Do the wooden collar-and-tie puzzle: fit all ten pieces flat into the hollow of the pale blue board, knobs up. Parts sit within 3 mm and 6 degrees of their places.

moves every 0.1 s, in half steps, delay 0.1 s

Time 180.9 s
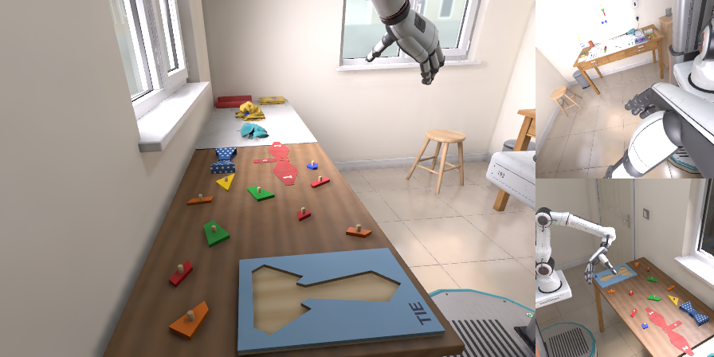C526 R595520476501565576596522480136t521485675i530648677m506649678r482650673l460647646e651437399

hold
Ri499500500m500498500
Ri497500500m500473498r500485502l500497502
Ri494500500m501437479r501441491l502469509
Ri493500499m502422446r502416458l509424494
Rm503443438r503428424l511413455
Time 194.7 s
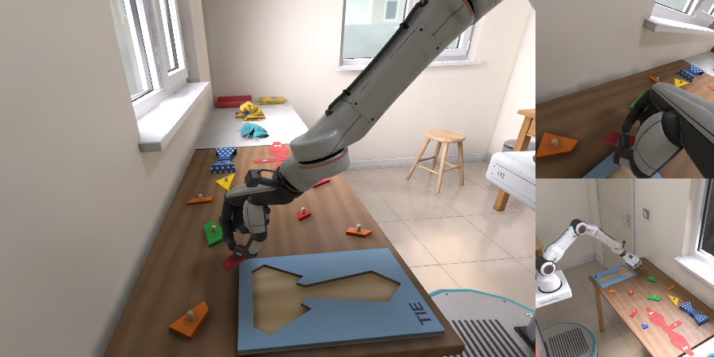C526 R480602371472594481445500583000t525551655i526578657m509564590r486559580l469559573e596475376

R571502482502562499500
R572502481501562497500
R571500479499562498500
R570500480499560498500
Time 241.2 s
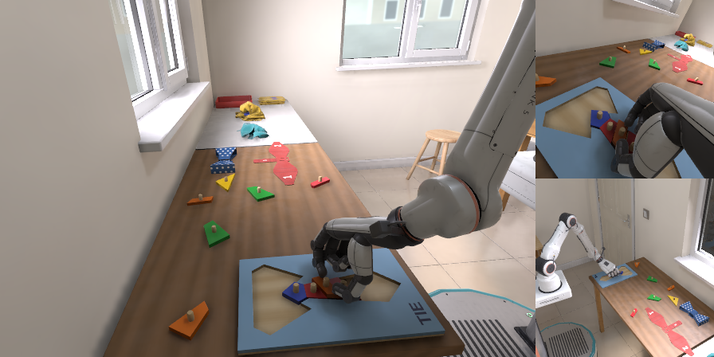C526 R526614358469594487458499591014t524541655i524592656m509561605r486557594l469556584e609466362

hold
hold
R501496502
R502490503
R504480502
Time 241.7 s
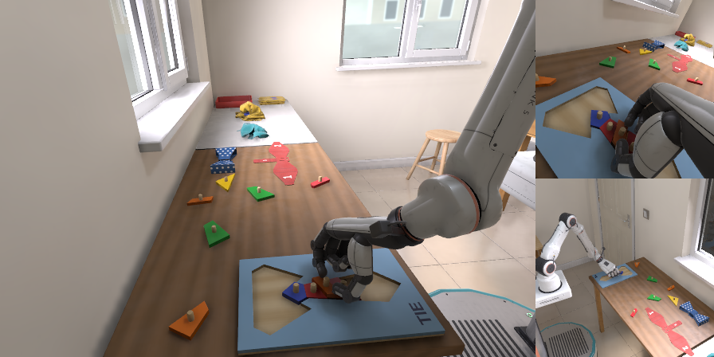C526 R526614358469594487458499591014t524541655i524592657m509561605r486557594l470555585e609465362

R508468502i500499500
R519466505
R535474508
R536482509
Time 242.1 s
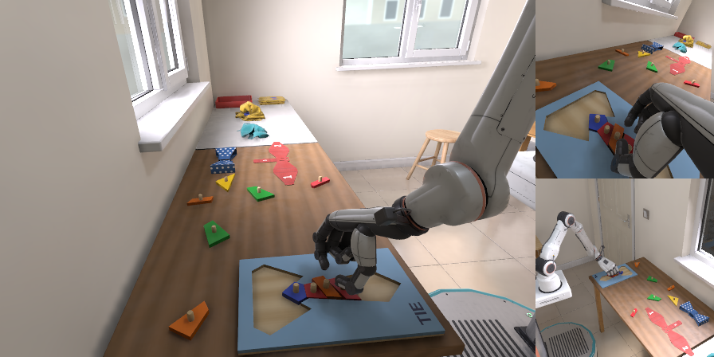C526 R528609358469594487458499591015t524541655i524593657m509561605r486557594l470555585e613461364

R525490506
R515494505
hold
hold
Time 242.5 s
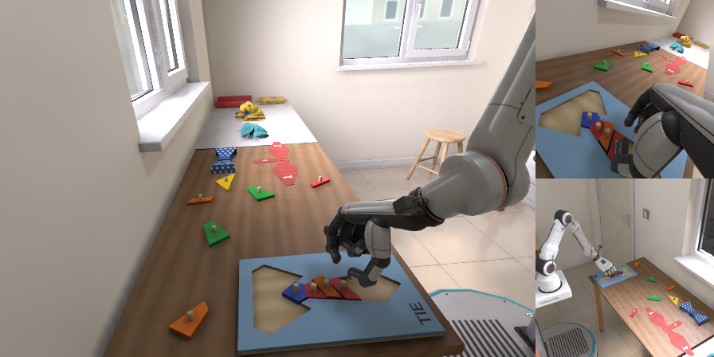C526 R534606360469594487458499591015t524541655i524593657m509561605r486557594l470555585e616458365

hold
hold
R500498500504498502500
R499496498506496506500
R497496499511496510500
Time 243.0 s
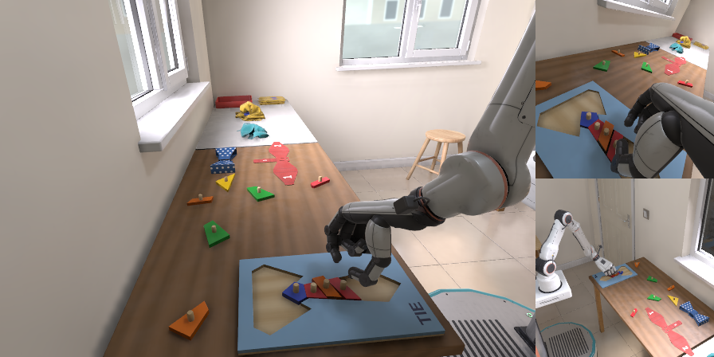C526 R534606360469594487457498590015t524541655i524593657m509561605r486557594l470555585e616458364

R495494499514494515500
R494494497513494514500
R497496499508496509500
R500498500
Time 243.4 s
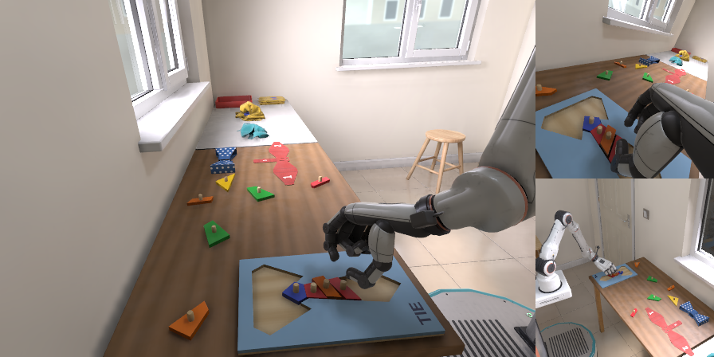C526 R532605359461592494454486588015t524541655i524593657m509561605r486557594l470555585e615460361

hold
hold
hold
R493504500
R484512496501500497500
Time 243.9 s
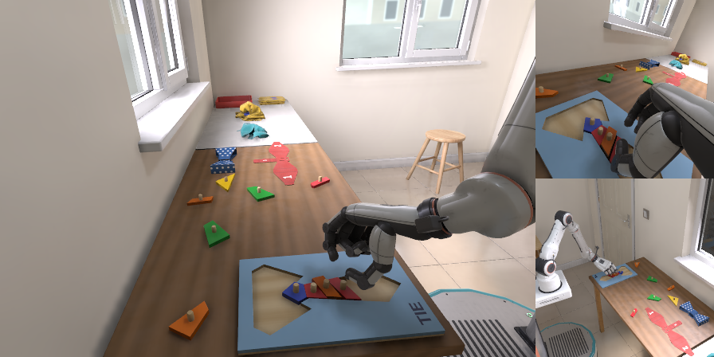C526 R532605359459591495454484587015t524541655i524593657m509561605r486557594l470555585e615461360

R473524493
R469532490501500497500t500502500i500496500
R477528493t500505500i501494500
R489520497
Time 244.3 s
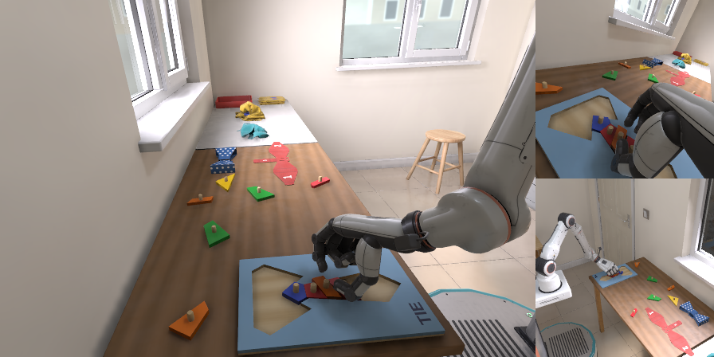C526 R525611357461592496454485587013t524542655i524591657m509561605r486557594l470555585e610466358

R497510502i501494499
Rt500502500i500494500
Ri500494500
Rt500503500i500495500
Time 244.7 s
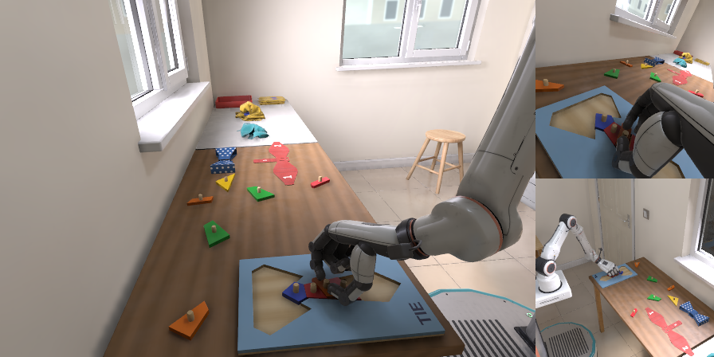C526 R524614357461592496454485587005t524547655i525584657m509561605r486557594l470555585e608469357

Rt500503499i501494499
R503496501t500504499i501494499
R503490501t500504500i501494500
R501482502t500501500i500498499
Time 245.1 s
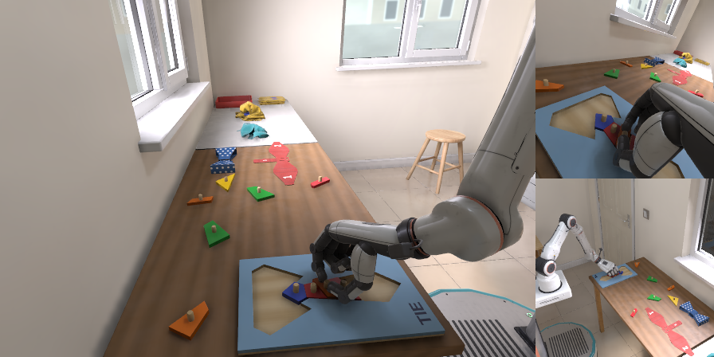C526 R524613357461592496454485587000t524549654i526580657m509561605r486557594l470555585e608469357

R501472502t501503498i501497497m500500498r500500497l500501497
R501466502t501506496i501494495m500500495r500500496l501500496
R501468502r500500496l501501496
R504478502t501507497i501493497m500500495r500500496l501501496
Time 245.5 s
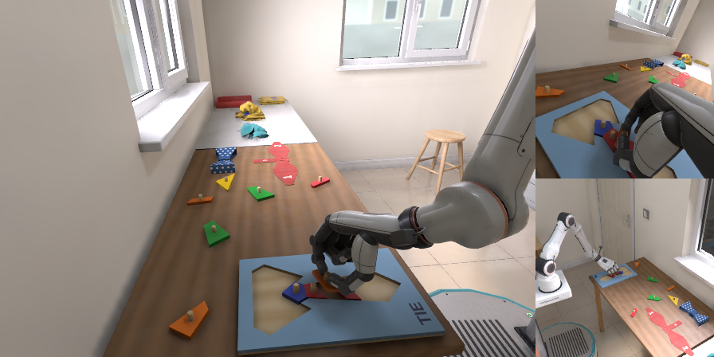C526 R524607357461592495454485587000t524550654i526578656m509562602r486557591l470556582e611465359

Rm500500496r500500496l501501496
Rt501506498m500500496r500500496
Rm500500496r500501496l500501497
Rm500500496r500501496l500501497
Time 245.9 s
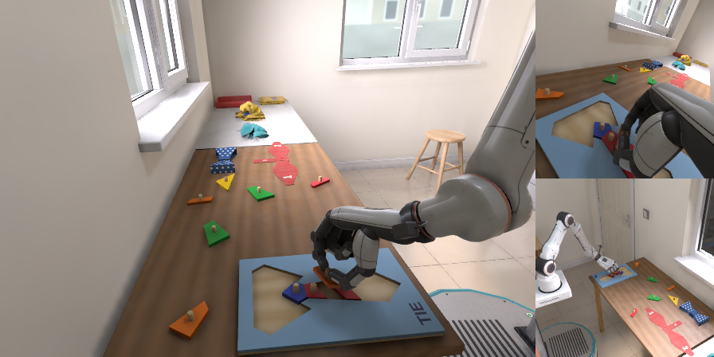C526 R524605357461592496454485587000t525550654i526578657m509562597r486557586l470557578e612463360

R501496502m500500496r500501496l500501497
R501490502m500500496r499501496l500501497
R502482503496502500500
R505484504487504498500m500501497r499502498l500501498
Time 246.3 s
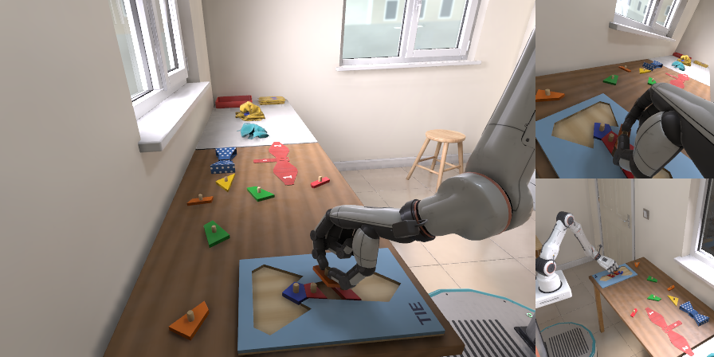C526 R524604357461592495454485587000t525550654i526578657m509562591r486558581l469558574e613463360

R506494503480506498500
R507514505481506499500m500502498r500502499
R506528503487504501500
R504530502493502500500
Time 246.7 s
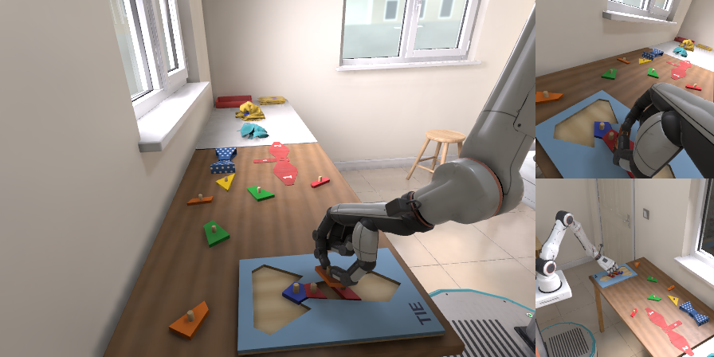C526 R525605357461591486457496590000t525550654i526578657m509563589r486560580l469559572e614460363

R501522502
R501512502
hold
hold
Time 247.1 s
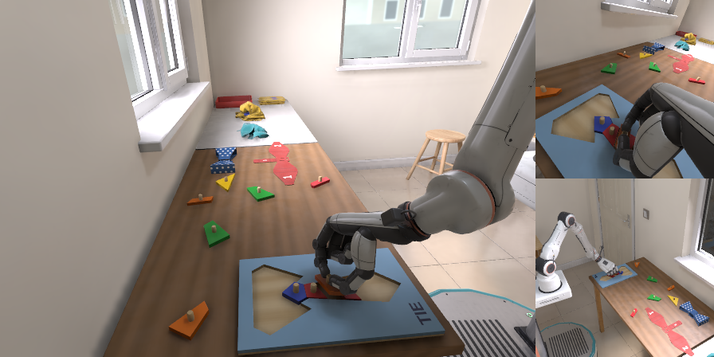C526 R525610357462591484458498591000t525550654i526578657m509564588r486560580l469559572e611463362

R504500502
R504504502500498500500
R501506502
R501506502499498498500
R501508502
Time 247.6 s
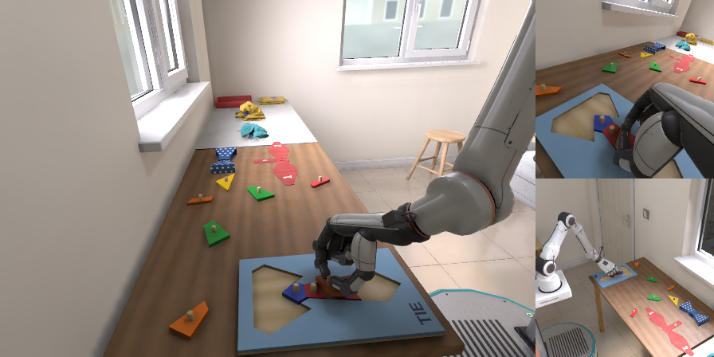C526 R526611357462591484457498590000t525550654i526578657m509564588r486560580l469559572e611464362

R502510503
R503510501
R503508501
R503506501
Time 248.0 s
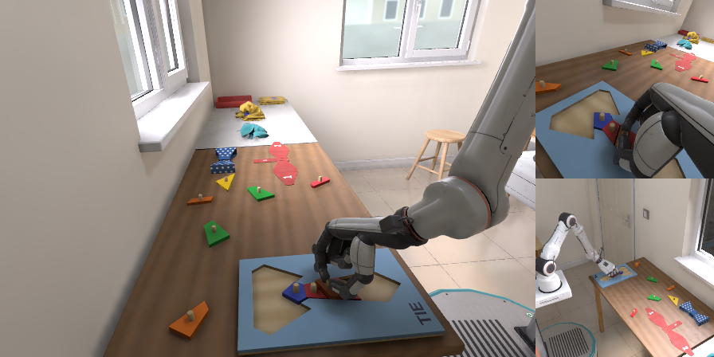C526 R526614357463591483457499590000t525550654i526578657m509564588r486560580l469559572e609465362

R501504502
R501502502
hold
hold
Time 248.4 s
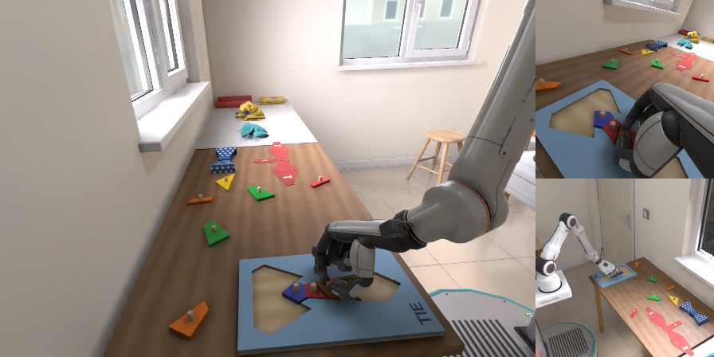C526 R526615357463591483457499590000t525550654i526578657m509564588r486560580l469559572e609466362

Rt501505499i501495498r500501499
R501500502t500502499i500498499
Rt500499500i500501500r500499500
R503502501t500498500i500501500r500499500
Rt500498500i500502500
R501498502t500498500i500502500
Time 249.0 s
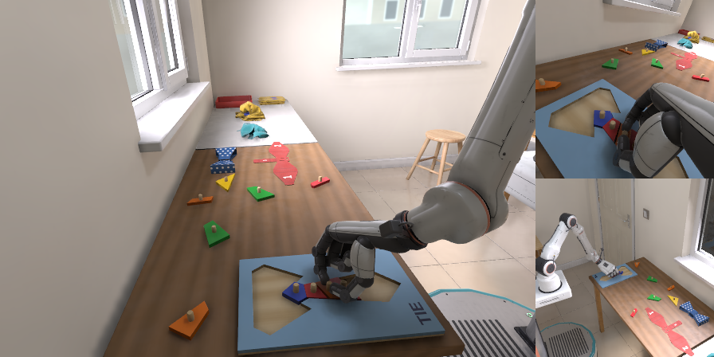C526 R526615357463591483457499590002t524549654i526580657m509564588r486559580l469559572e608466362

R501488502t500495500i499507499m500499503r500500502l500499502
R501480502t500491501i498512499m500499508r500499505
R501466502t500493501m500500510l500499506
R501454502t500497500i499506500m500500509r500498509l502496506
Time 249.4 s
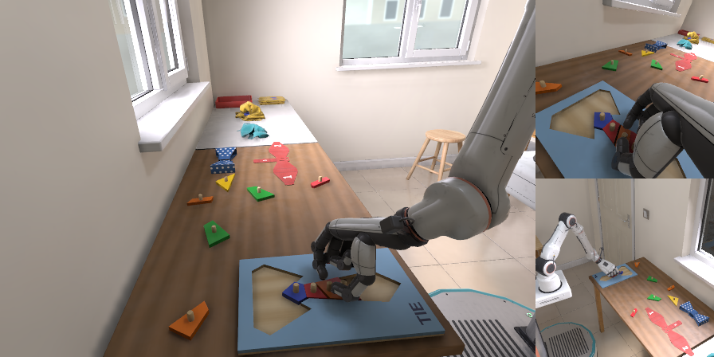C526 R526613357463591483457499590013t524542655i525589656m509563594r486559583l469558574e609465362

R501448502m500500508l501498508
R503452501t500501500m500499506r500499506
R501464502m500499505l500501504
R501478502r500500503
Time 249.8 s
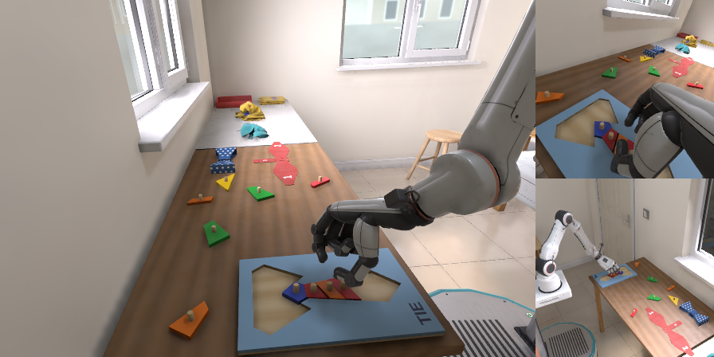C526 R526602357463591483457499590015t524541655i524593656m509562604r486557591l469556582e615459365

R501490502i500499500l501500502
hold
hold
hold
B503495500
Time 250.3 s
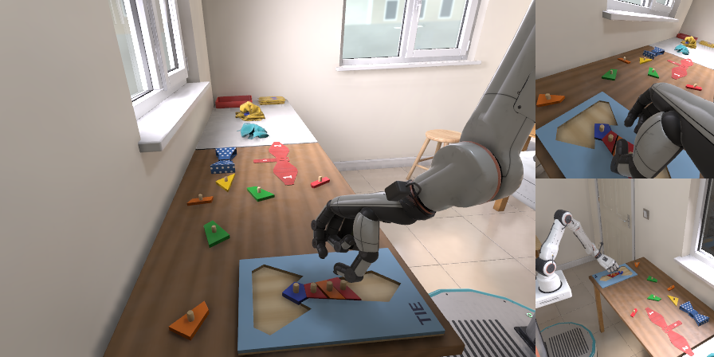C526 R526601357463591483457499590015t524541655i524592656m509562605r486557593l470556585e617457366

B508487500
B515478500
B520470501
B525462501
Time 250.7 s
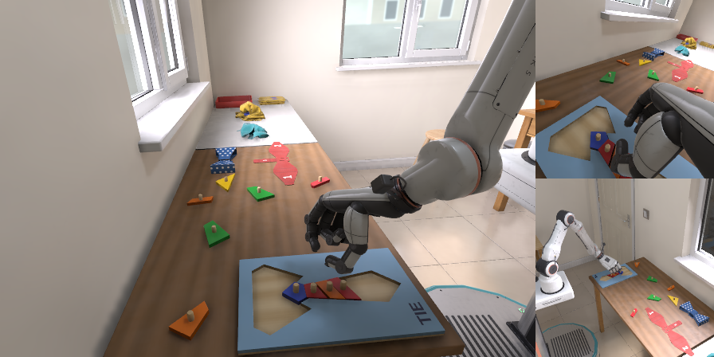C526 R521600363462591483457499590015t524541655i524592656m509562605r486557593l470556585e613457371

B529455501
B532450500
R501498502 B534448500
B536445501
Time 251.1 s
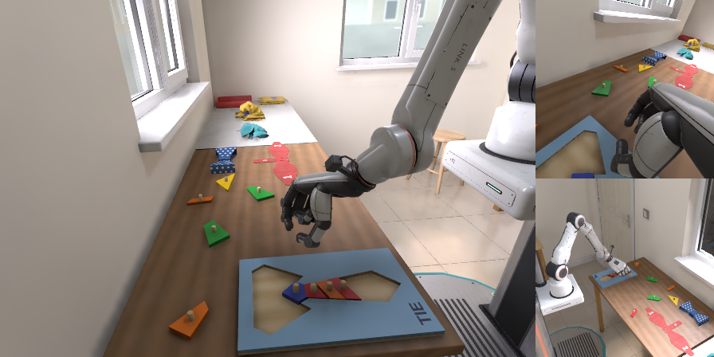C526 R509600384463591483456499590015t524541655i524592656m509562605r486557593l470556585e602457390

B537444501
B536446501
B534448500
B531452500
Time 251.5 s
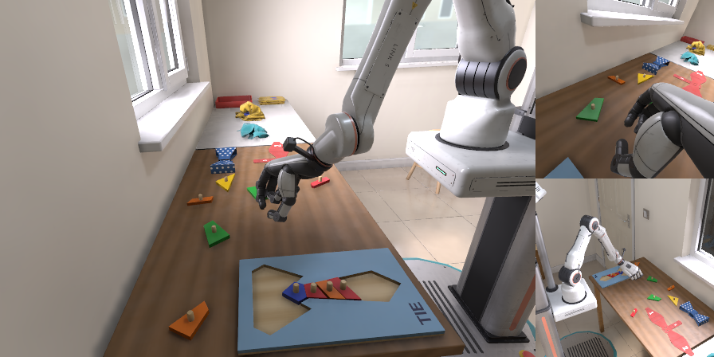C526 R493600407463591483456499590015t524541655i524592656m509562605r486557593l470556585e586457414

B528458501
B524464501
B518472500
R503498501 B513481500
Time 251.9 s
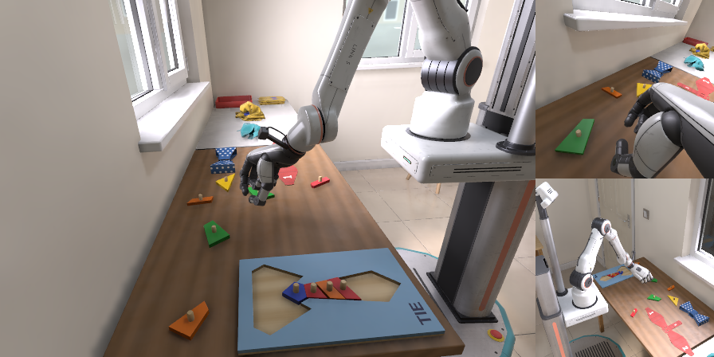C526 R482600425463591483456499590015t524541655i524592656m509562605r486557594l470556585e574457433

B507489500
hold
hold
hold
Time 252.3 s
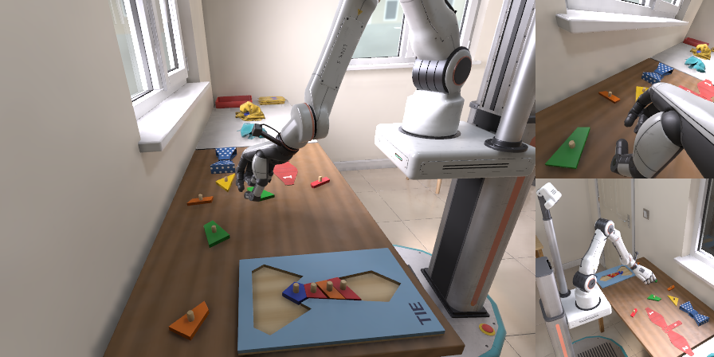C526 R479600429463591483456499590015t524541655i524592656m509562605r486557594l470556585e570457439

hold
hold
hold
R501498509500504500500
R498498520500510500500
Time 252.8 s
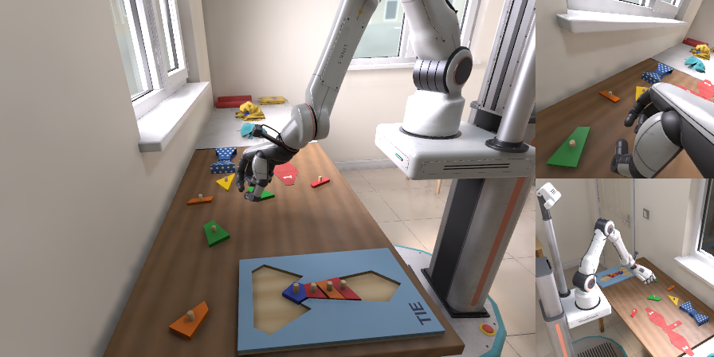C526 R479600429463591483456499590015t524541655i524592656m509562605r486557594l470556585e570457439

R490500536498520501500
R485502550498530501500
R480502569501540502500
R476502583501548502500
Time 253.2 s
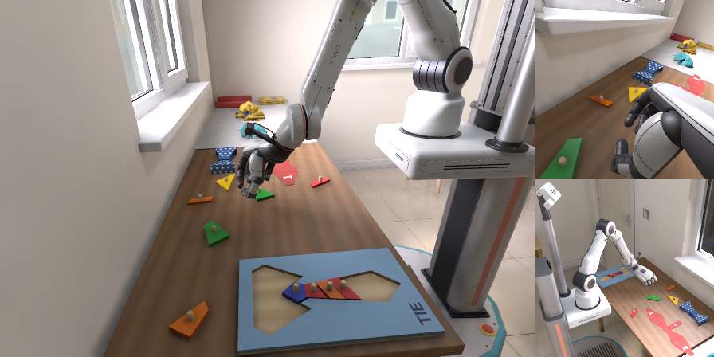C526 R477601436460591488469500595015t524541655i524592656m509562605r486557594l470556585e568458440

R472502592499552503500
R470504596499556503500
R470504596501558502500
R471504593501556502500
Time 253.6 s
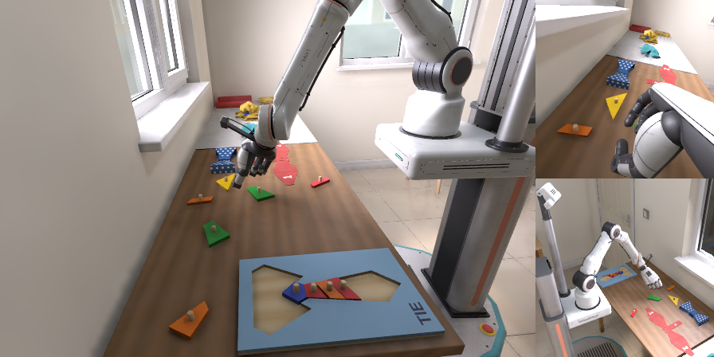C526 R470602457457590503508500600015t524541655i524592656m509562605r486557594l470556585e560464444

R472504592501552502500
R474504584501548502500
R480508565501538502500
R486516545503526501500
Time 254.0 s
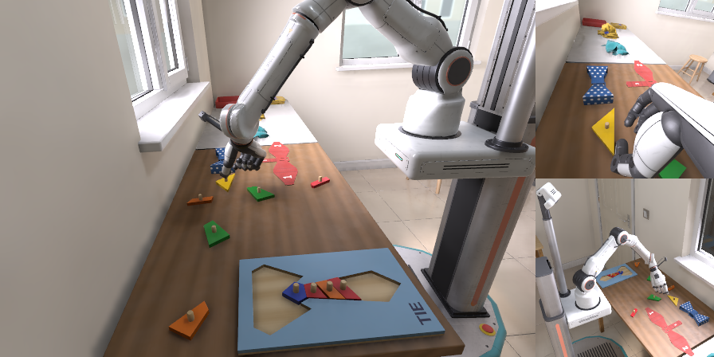C526 R464603477461590520546500589015t524541655i524592656m509562605r486557594l470556585e550475450

R493520525503514501500
R497522511
R501512502
R503502501500500500500
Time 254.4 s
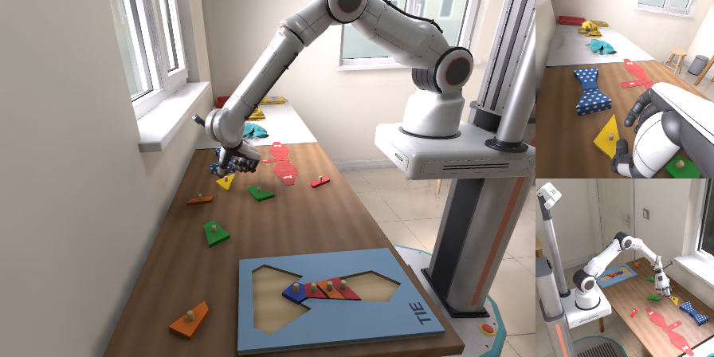C526 R462607483464590526558500582015t524541655i524592656m509562605r486557594l470556585e545482452

hold
hold
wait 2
R502500499
hold
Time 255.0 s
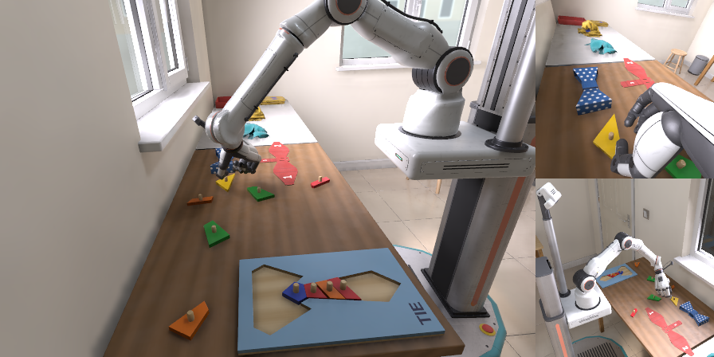C526 R462608484464590526558500582015t524541655i524592656m509562605r486557594l470556585e544482452

hold
hold
R495504507
R487512514
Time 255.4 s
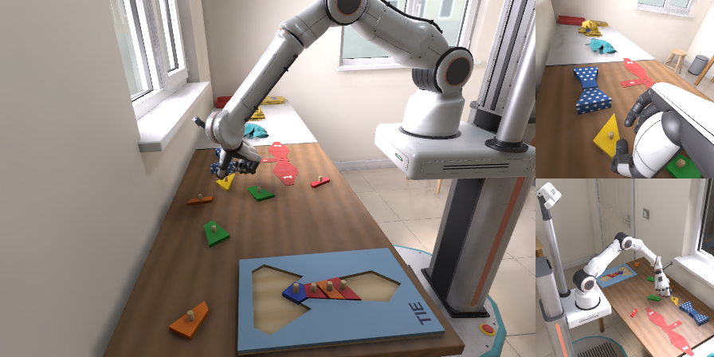C526 R462608483464590526558500582015t524541655i524592656m509562605r486557594l470556585e544482452

R481524520
R478530522t500502500i500498500
R483528519499498503500t500505500i500495500
R490520510
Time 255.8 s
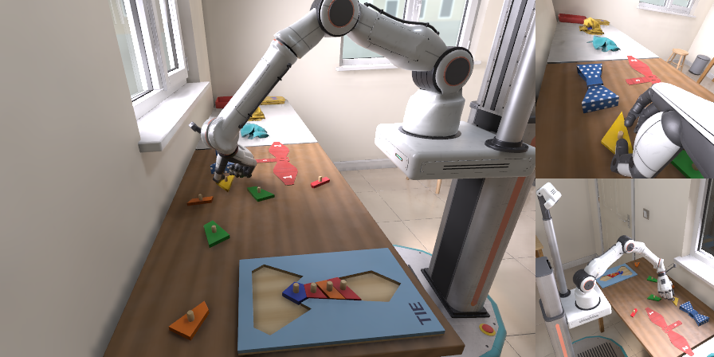C526 R457614487464590526558500582013t524542655i524591656m509562605r486557594l470556585e541488453

R498510504i501495500
Rt500502500i501495500
R503496501500500500500t500502500i501495500
Rt500502500i500495500
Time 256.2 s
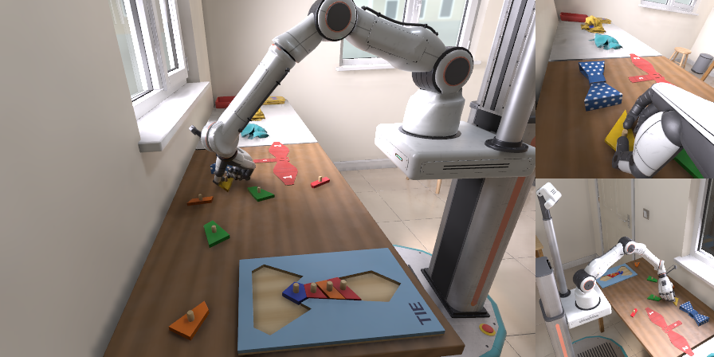C526 R456616488463590525557500582006t524547655i526585657m509562605r486557594l470556585e540491454

Rt500503500i500495500
Rt500504500i500495500
R500492500t500504500i501495500
R500484500t500500499i500499500
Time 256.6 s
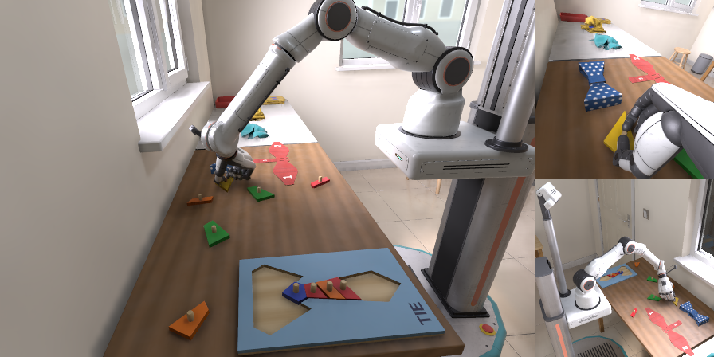C526 R457616488464590525557500582000t524550655i526580657m509562605r486557594l470556585e540491454

R503470501t500502498i500498498m500500499r499500499l500500499
R503464501t501504498i501496498m500500496r499501496l500500497
R503470501i501495498m500499495r500500496l500500496
R501480502t500501501i500499501m499500502r500500502l500500501
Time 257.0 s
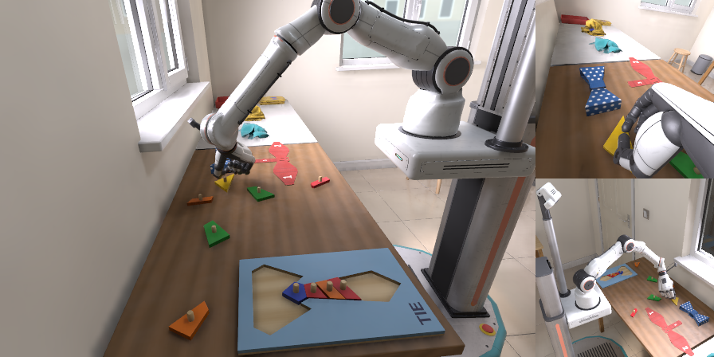C526 R456610488463590525557500582000t525553653i527577655m509562603r486557591l470556583e542487454

R501490502t500503501i500498501
Rt499503501
Rt499504500i500498500m500501501r500500501
Rt500504500
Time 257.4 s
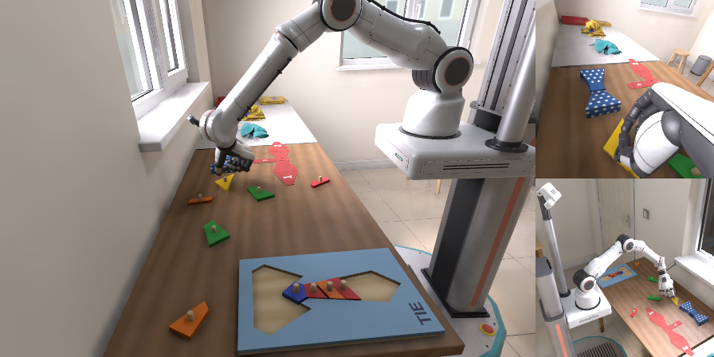C526 R457608488464590525557500582000t525556654i527575657m508561605r486557594l469556585e542485454

Rt500499500
R504496495t500496500i499503500
R510496490t500489501i499511500
R517496481t500486501i498514499
R521496476i498513500
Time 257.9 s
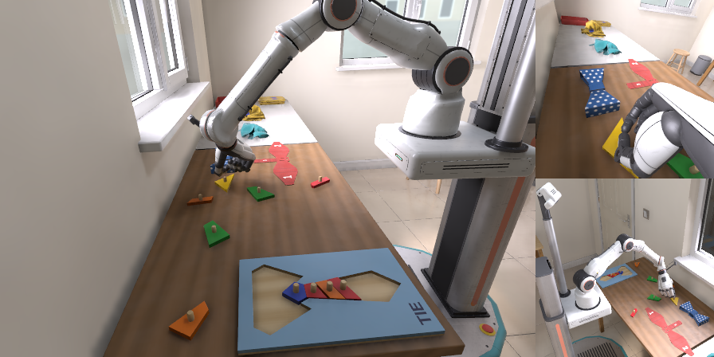C526 R457608487464590525557500582000t524553655i526578657m509562605r486557594l469556585e543485454

R518498478
R513498486500498500500t500498499
R506498494
R502498499500500500500i500501500
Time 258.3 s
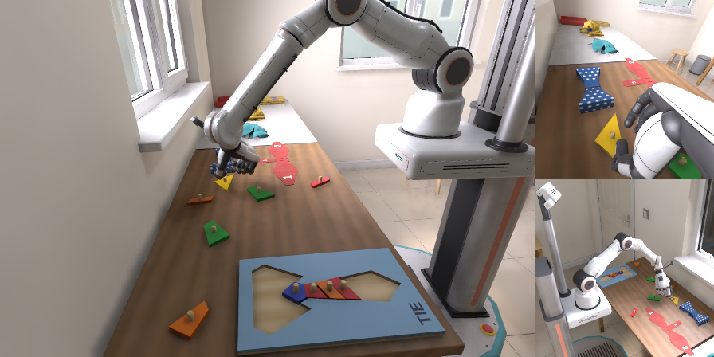C526 R461608482463590525557500582014t524541655i524591657m509562605r486557594l469556585e544483451

R503498501
hold
R501498502
R496506509
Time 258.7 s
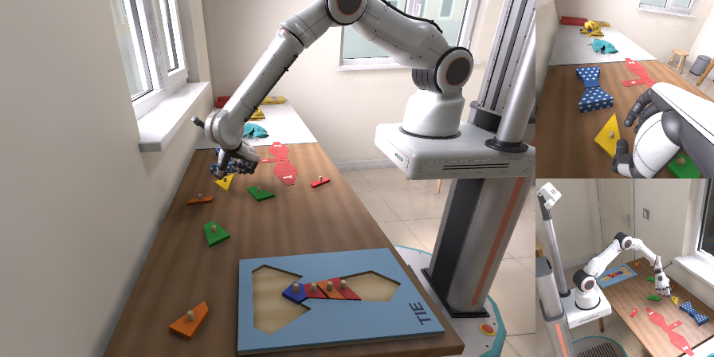C526 R461607482463590525557500582015t524541655i525592657m509562605r486557594l469556585e544482451

R491514517
R483524523
R480532525t500503500i500497500
R484530521t500505500i500495500
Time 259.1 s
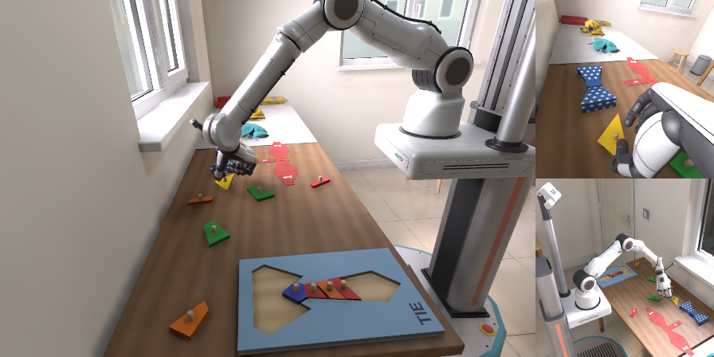C526 R459611485464590525557500582015t524541655i525592657m509562605r486557594l469556585e542486453

R493522511i500495500
R498510504t500503500i501494500
Rt500502500i501494499
Rt500502500i501494499
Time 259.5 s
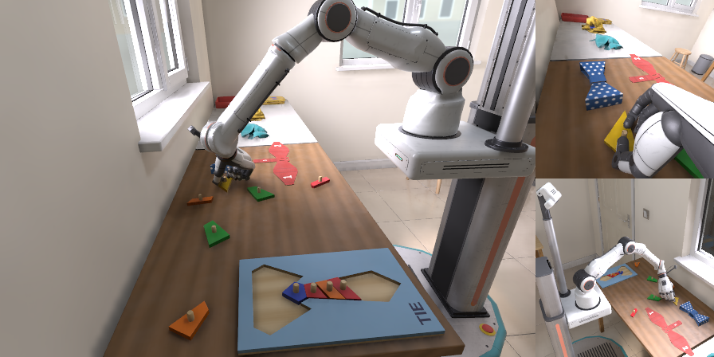C526 R456616488464590525557500582007t524546655i525587657m509562605r486557594l469556585e540491454

R503498501t500503500i500494500
Rt500503500i500495500
Rt500504500i500495500
R501492502t500504500i501494500
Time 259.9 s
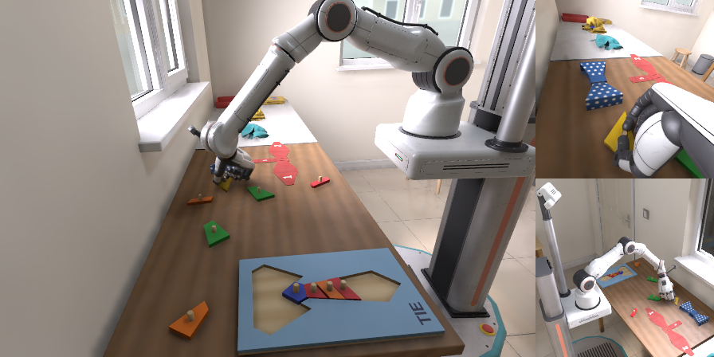C526 R456616488463590525557500582001t524549655i526581657m509562605r486557594l469556585e540491454

R501482502t500501499i500498499r500500499
R503470501t501503498i501496497m500500497r500501497l501500497
R502464499t501503497i501497496m500500495r500500496
R503470501t501505498i501495498r500500496l501501496
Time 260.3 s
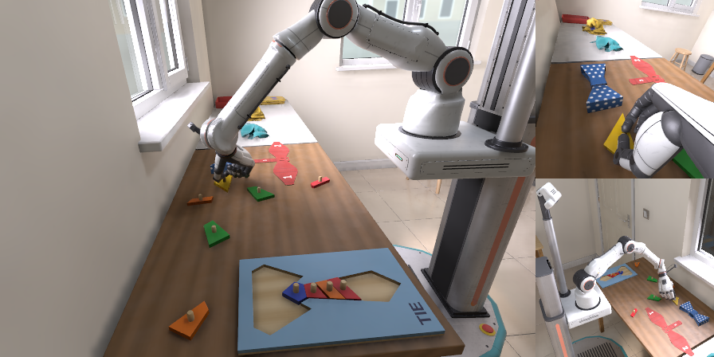C526 R456612488463589525557500582000t524551654i526578656m509562605r486557593l470556584e541488454

R501480502i500496499m500500495r500500496l501501496
R501490502t499502502i499499503m500500505r500500504l500499503
Rt499502502
Rt500503502
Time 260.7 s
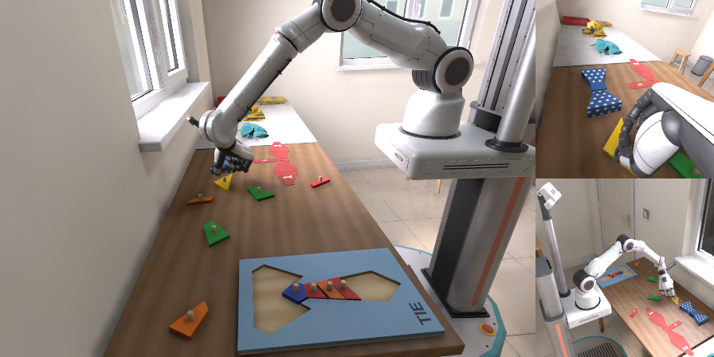C526 R456608488463590525557500582000t525555653i527574655m509562600r486557589l470556580e542486454

Rt500504500i500499500
Rt500502499i500497498m500501500r500500499
Rt500502498i501496498m500500497r500501497l500501498
Rm500500496r500500496l501501496
R503498501t500501499i500498499l501500497
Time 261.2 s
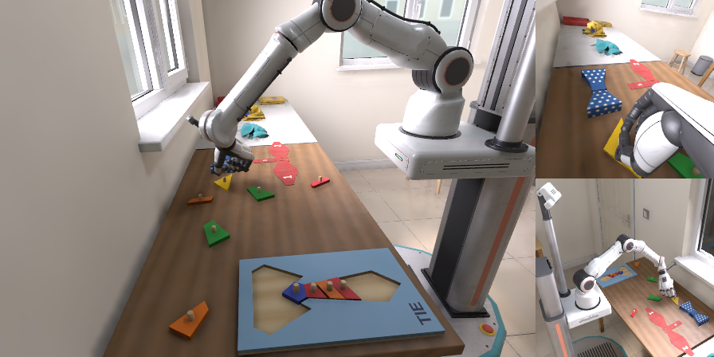C526 R456608488463590525557500582000t524557655i526574657m509562604r486557593l470555584e542486454

R507498496500498500500t500497500i499504500m500500499r500500499l501500499
R512498489500496500500t500489502i498513500m500500503r500500502l500500502
R519498480500494500500t500486501i498514500r500500503
R524498477500494500500t500488501i498514500m499500503l500500503
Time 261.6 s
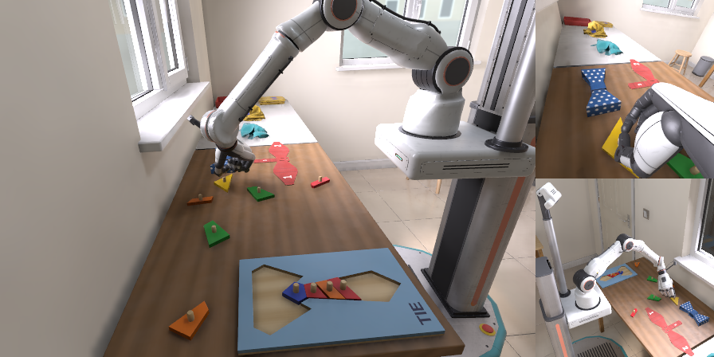C526 R457608487463590525555500583000t524553655i526578657m509562602r486557591l470556582e543485454

R520498482500494500500r500500502
R512498489t500498499
hold
hold
